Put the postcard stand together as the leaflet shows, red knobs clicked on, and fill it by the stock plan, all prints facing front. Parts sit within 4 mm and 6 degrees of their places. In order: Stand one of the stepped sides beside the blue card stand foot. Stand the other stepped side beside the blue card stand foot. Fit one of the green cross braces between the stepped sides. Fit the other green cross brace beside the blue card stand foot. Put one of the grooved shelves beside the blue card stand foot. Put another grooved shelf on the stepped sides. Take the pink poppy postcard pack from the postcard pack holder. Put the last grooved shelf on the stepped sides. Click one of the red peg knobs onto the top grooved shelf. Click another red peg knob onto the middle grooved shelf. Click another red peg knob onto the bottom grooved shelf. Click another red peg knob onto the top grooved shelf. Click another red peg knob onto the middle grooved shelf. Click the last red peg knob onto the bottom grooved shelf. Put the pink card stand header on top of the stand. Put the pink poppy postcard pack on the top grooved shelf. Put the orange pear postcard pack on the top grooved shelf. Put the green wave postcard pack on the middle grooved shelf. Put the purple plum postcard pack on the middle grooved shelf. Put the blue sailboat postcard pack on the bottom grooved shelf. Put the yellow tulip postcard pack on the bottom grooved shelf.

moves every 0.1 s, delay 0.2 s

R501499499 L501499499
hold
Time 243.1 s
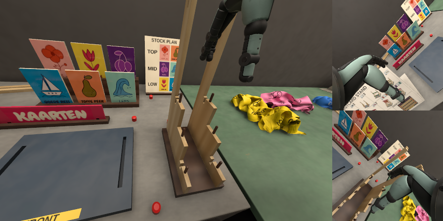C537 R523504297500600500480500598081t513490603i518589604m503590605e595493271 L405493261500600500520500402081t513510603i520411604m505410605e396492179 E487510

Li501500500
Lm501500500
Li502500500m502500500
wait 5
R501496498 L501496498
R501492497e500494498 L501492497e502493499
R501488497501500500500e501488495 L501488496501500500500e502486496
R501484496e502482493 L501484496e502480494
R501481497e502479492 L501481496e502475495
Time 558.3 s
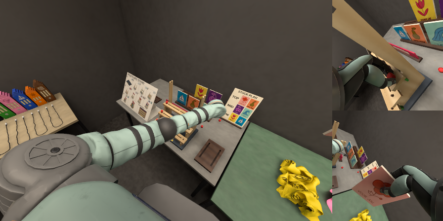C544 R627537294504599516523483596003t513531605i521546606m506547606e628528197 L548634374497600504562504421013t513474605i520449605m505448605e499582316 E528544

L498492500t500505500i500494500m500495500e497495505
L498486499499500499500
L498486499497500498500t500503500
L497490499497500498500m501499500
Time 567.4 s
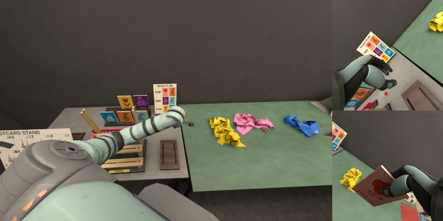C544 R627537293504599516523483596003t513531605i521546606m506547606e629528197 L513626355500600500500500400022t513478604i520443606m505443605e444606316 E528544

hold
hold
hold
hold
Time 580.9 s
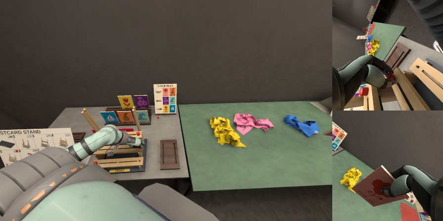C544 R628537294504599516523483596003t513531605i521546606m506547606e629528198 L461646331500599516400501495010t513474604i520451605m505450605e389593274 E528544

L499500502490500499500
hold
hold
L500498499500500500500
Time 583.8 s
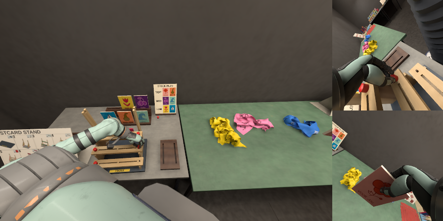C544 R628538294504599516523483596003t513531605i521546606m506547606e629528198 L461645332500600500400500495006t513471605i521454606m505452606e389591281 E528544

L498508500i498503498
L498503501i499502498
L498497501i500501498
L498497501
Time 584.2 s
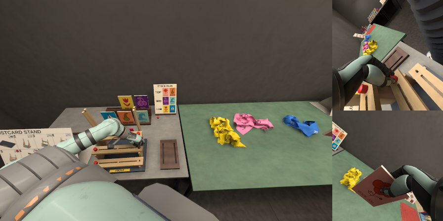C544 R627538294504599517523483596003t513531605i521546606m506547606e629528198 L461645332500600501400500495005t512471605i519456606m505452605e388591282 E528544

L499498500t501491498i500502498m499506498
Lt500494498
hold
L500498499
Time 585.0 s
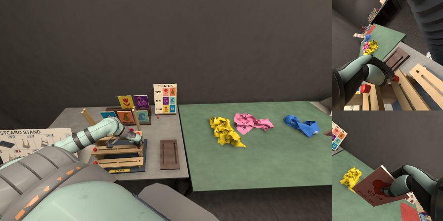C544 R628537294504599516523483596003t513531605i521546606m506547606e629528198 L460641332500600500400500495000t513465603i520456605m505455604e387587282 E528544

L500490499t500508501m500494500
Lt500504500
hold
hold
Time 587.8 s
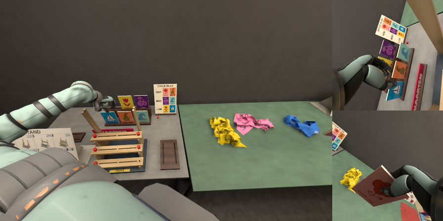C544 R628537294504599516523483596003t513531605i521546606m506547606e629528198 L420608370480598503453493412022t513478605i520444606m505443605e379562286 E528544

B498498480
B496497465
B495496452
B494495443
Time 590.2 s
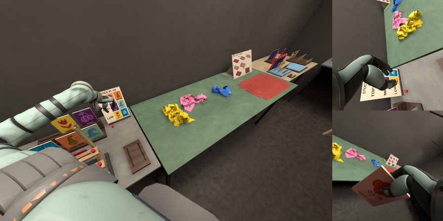C544 R628537294504599516523483596003t513531605i521546606m506547606e629528198 L420608370480598503453493412022t513478605i520444606m505443605e381573286 E528544

L500498500e535554507
Le542550511
Le547544514
Le551538517
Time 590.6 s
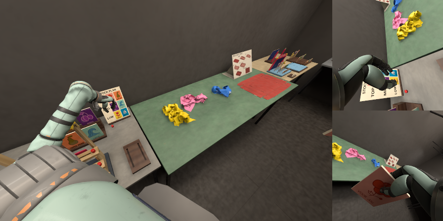C544 R628537294504599516523483596003t513531605i521546606m506547606e629528197 L420608370481598503453493412022t513478605i520444606m505443605e397598288 E528544

Le555531520
Le552522520
hold
Le509502504
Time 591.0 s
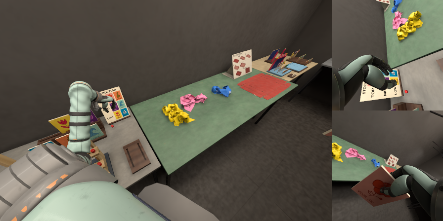C544 R628537294504599516523483596003t513531605i521546606m506547606e629528197 L420608370481598503452494412022t513478605i520444606m505443605e420611296 E528544

hold
hold
L498500499500499501500
L499504503500498505500t500504500i500496500m500496500
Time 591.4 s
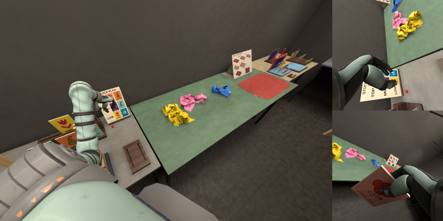C544 R627537294504599516523483596003t513531605i521546606m506547606e629528197 L420608370480598503453493412022t513478605i520444606m505443605e422612297 E528544

L499510509501497509500
L497522518502495511500
L494534525502493511500
L492539527503491510500
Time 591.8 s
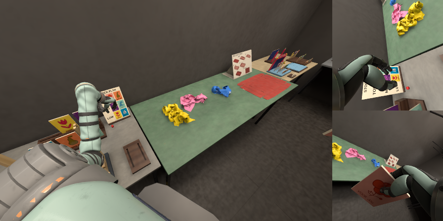C544 R628538294504599516523483596003t513531605i521546606m506547606e629528197 L419614374469595502458489410029t513481605i520440606m505440605e425613297 E528544

L490541525505489509500
L486542522506486507500
L482541518506485504500
L477541514506485501500
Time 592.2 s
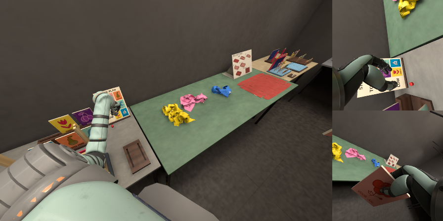C544 R627538294504599516523483596003t513531605i521546606m506547606e629528197 L414633386457590500476489403029t513482605i520440606m505439605e426614296 E528544

L474540511506485499500
L472540510505486497500
L472540510504487495500
L473539510504487494500
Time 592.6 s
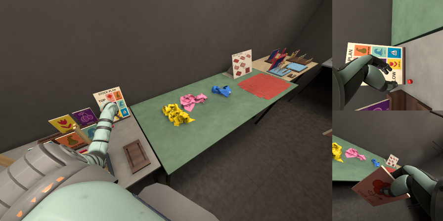C544 R627538294504599516523483596003t513531605i521546606m506547606e629528197 L403651392458591497498496400030t513482605i520440606m505439605e426613297 E528544

L477536508503487493500
L484525505503490494500
L491514502502493496500
L496505500501496497500
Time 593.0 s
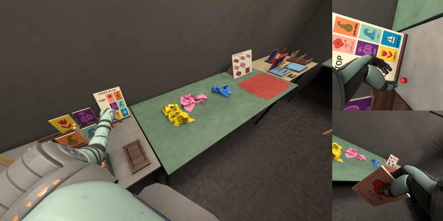C544 R627537294504599516523483596003t513531605i521546606m506547606e629528197 L394667395467594494516499401030t513482605i520440606m505439605e426609305 E528544

hold
hold
hold
hold
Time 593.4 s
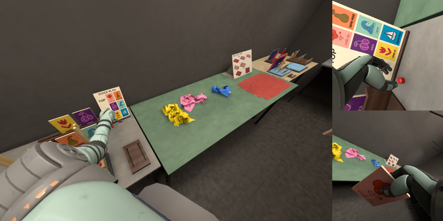C544 R627538294504599516523483596003t513531605i521546606m506547606e629528197 L393669395470595493520499402030t513482605i520440606m505439605e426608306 E528544

L497507498
L495514496
L495515496
L495515497
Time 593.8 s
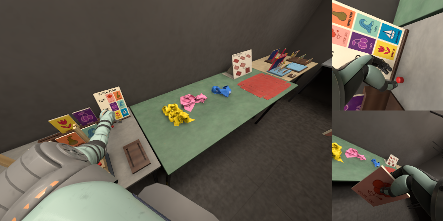C544 R627538294504599516523483596003t513531605i521546606m506547606e629528197 L392672395470595493520499402030t513482605i520440606m505439605e426607307 E528544

L495514498
L495512499
L497506499
hold
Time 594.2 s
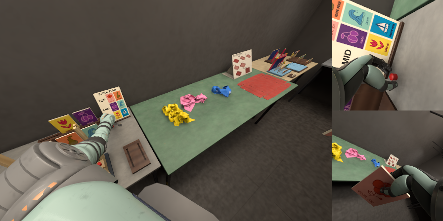C544 R627537294504599516523483596003t513531605i521546606m506547606e629528197 L390679394470595493520499402030t513482605i520440606m505439605e425604311 E528544

Li500499500
hold
Lt500496500i500504500m500502501
Lt500494500i500506500m500504501
Lm500505500
Lt500495500i500507500m500506500
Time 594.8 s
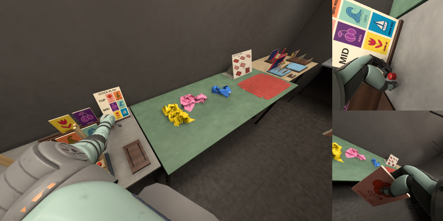C544 R627538294504599516523483596003t513531605i521546606m506547606e629528197 L390679394470595494520500402027t513480605i520441606m505441605e425604312 E528544

Lt500496500i500507500m500506500
Lt500496500i500507500m500505500
L499500498t500496500i500508499m500506500
Lt500501500i500503499m500506500
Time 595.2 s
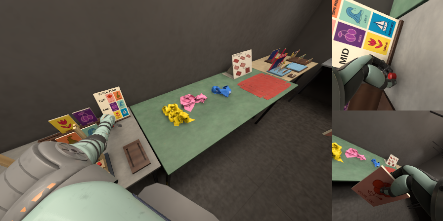C544 R627538294504599516523483596003t513531605i521546606m506547606e629528197 L390679394470595494520500402015t513475605i520447606m505447606e425604312 E528544

Lt500496499i500504499m500502499
Lt501491497i499505498m500502498
L500499498t501487496i499505498m500502497
L500495498
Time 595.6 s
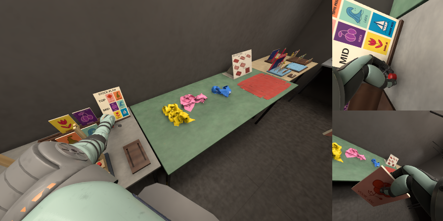C544 R627538294504599516523483596003t513531605i521546606m506547606e629528197 L390679394470595494520500402013t512476605i520450606m505451606e425604312 E528544

L499489499i499506498m500504498
L499483500t501493498m500503499
L500480499
L500481499i499505499
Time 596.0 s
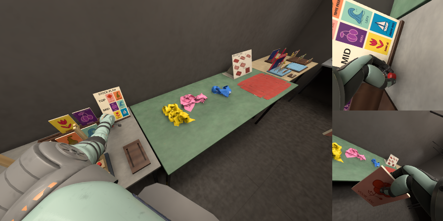C544 R627537294504599516523483596003t513531605i521546606m506547606e629528197 L390676394470595493520499402011t512473604i521450606m506450605e425606308 E528544

L500483499t502492498
L500489499
hold
hold
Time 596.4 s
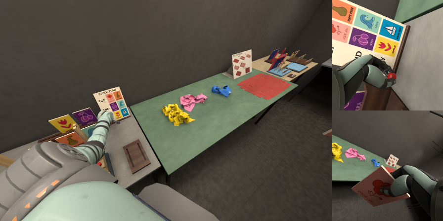C544 R627537294504599516523483596003t513531605i521546606m506547606e629528197 L390669394470595493519499402011t512474604i521450606m506450605e424608306 E528544

L512498495498501500500
L526498489496503500500
L537504482496506500500
L544510478497509499500t502491498i498506498m499504499
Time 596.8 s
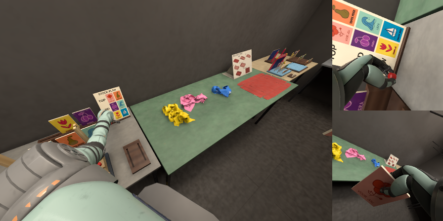C544 R627537294504599516523483596003t513531605i521546606m506547606e629528197 L394669392470595492518497402011t513474604i521450606m506450605e426611302 E528544

L546509476498512497500i498507498
L546505475499513496500t502490497m499505498
L546499474500515496500
L545492473501516495500t502489497
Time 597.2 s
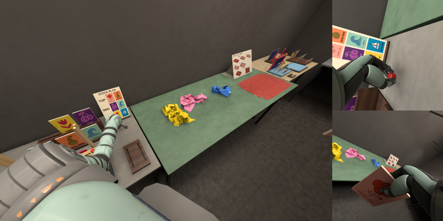C544 R627538294504599516523483596003t513531605i521546606m506547606e629528197 L413672383470595492503493400011t513474604i520450606m505450605e432619290 E528544

L543485472501517495500t502490497
L540480473501518495500
L537476474501518494500
L535474474501518494500
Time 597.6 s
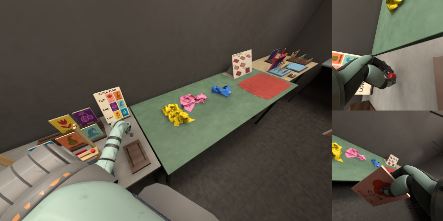C544 R628538294504599516523483596003t513531605i521546606m506547606e629528198 L433668372475597501478495403011t513473604i520450606m505451605e433622275 E528544

L531472475501518494500
L528471476501518494500
L526470477502518494500
L524470478502518494500
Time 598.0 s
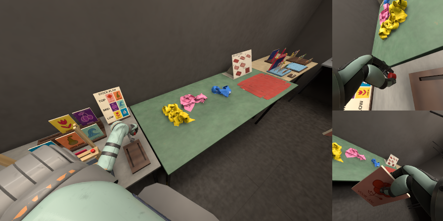C544 R628538294504599516523483596003t513531605i521546606m506547606e629528198 L448657361484598508452500412011t513473604i520450606m505451605e429622266 E528544

L522472479502519494500t501490497i499507497m501503499
L520473481502518494500
L518475482502518494500
L516477483502518494500e484494500
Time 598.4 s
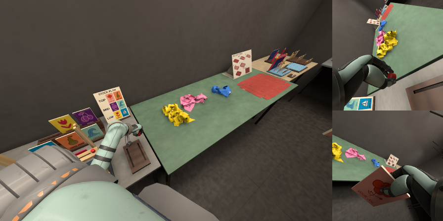C544 R628538294504599516523483596003t513531605i521546606m506547606e629528198 L460644351496599514430507429011t513474604i520450606m505450605e422620263 E528544

L514480484503518494500e486494501
L513483486503518494500e485493503
L511487487503518495500e486493504
L509490488503518495500e488493505
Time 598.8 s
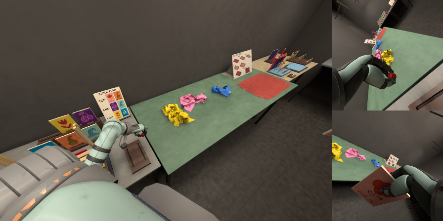C544 R628537294504599516523483596003t513531605i521546606m506547606e629528198 L468635344508598518415516450011t513474604i521451606m506450605e416617263 E528544

L508495490503518495500e490494505
L506499492503518495500e493496505
L503504495503517495500t502491498
L502507496503516496500t502493498i499505499m499502499
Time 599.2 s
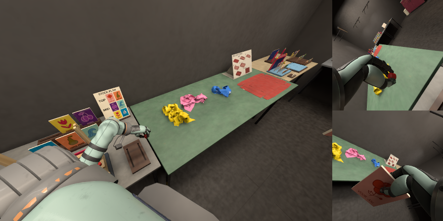C544 R628538294504599516523483596003t513531605i521546606m506547606e629528198 L472632339520596519406525476011t513474604i521451606m506450605e412615265 E528544

L501507498503513497500
L500506499502509497500t502492498
L499503499i498506498
hold
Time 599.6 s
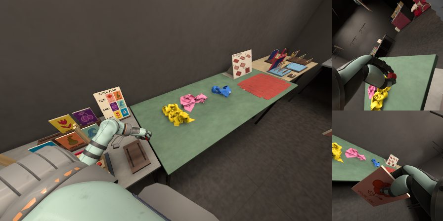C544 R628538294504599516523483596003t513531605i521546606m506547606e629528198 L474635338530594518405531498011t513474604i521450606m505450605e411614267 E528544

hold
B500500503
B501499511
B502498522
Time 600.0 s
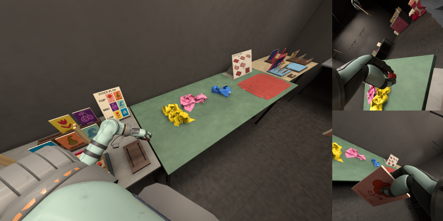C544 R628538294504599516523483596003t513531605i521546606m506547606e629528198 L474635338531593518405532500011t513474604i520450606m505450605e411614267 E528544

B502498533
B503497544
B504497553
L500499500 B505496561
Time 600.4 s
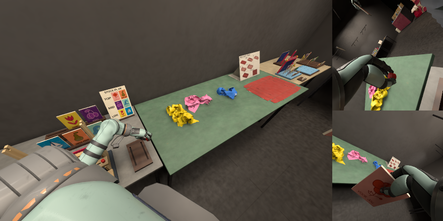C544 R628538294504599516523483596003t513531605i521546606m506547606e630528200 L474635338531593518405532500011t513474604i520450606m505450605e410614266 E528544

L500499500500501500500 B505496567
B505495572
B505495575
L499499500 B506495577
